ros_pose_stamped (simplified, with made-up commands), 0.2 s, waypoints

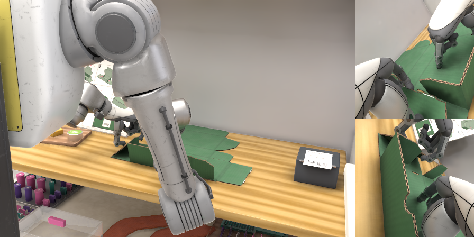R 573 -231 13, 18 -23 -96, 83 56 2, 74, tips 9 -11 132, 16 112 134, 6 47 80, -11 43 71. L 628 -78 38, 14 -16 -98, -62 75 -21, 28, tips 15 -21 121, 18 -84 125, 7 -47 80, -11 -44 72. Base. Camera -566 -444 540, 93 16 -31, 18 -98 3
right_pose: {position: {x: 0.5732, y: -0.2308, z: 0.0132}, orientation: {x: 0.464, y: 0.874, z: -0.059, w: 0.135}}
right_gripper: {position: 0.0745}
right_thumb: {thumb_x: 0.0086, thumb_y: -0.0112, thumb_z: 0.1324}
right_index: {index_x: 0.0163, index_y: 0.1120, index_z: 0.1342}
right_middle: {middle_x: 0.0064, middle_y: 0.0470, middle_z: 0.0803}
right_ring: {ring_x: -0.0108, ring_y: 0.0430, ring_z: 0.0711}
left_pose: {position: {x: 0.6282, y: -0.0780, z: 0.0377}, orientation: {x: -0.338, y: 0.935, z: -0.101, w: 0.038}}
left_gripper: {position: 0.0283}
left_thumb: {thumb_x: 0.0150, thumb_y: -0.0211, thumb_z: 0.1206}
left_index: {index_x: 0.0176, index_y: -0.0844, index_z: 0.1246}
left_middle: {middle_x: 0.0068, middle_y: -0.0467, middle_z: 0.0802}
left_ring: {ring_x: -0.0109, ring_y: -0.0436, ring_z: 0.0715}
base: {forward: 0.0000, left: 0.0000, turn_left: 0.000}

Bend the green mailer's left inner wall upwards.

right_pose: {position: {x: 0.5715, y: -0.2314, z: -0.0024}, orientation: {x: 0.460, y: 0.877, z: -0.058, w: 0.125}}
right_gripper: {position: 0.0597}
right_thumb: {thumb_x: 0.0106, thumb_y: 0.0061, thumb_z: 0.1367}
right_index: {index_x: 0.0207, index_y: 0.0976, index_z: 0.1379}
right_middle: {middle_x: 0.0065, middle_y: 0.0474, middle_z: 0.0808}
left_pose: {position: {x: 0.6345, y: -0.0609, z: 0.0637}, orientation: {x: -0.347, y: 0.931, z: -0.109, w: 0.039}}
left_gripper: {position: 0.0238}
left_thumb: {thumb_x: 0.0150, thumb_y: -0.0251, thumb_z: 0.1226}
left_index: {index_x: 0.0166, index_y: -0.0784, index_z: 0.1236}
left_middle: {middle_x: 0.0068, middle_y: -0.0468, middle_z: 0.0803}
left_ring: {ring_x: -0.0109, ring_y: -0.0435, ring_z: 0.0716}
base: {forward: 0.0000, left: -0.0001, turn_left: 0.000}
